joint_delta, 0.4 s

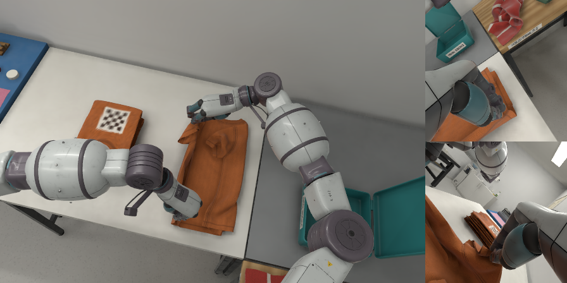R joints -59 130 97 70 152 -74 -96, 845 -226 113, 12 52 -85, -23 84 48, 0, tips 19 48 153, 26 63 155, 6 63 154. L joints 123 19 -83 111 96 -70 -14, 554 -172 69, 5 16 -99, 24 96 16, 0, tips 20 -51 153, 33 -58 153, 6 -62 155. Torso joints 271. Base. Camera 295 -201 986, 47 -8 -88, -3 -100 7

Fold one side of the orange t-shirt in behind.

R499494500497502491495500t506527489i503481492m501492496 L502492497496499495505500t504475490i496514493m501510495
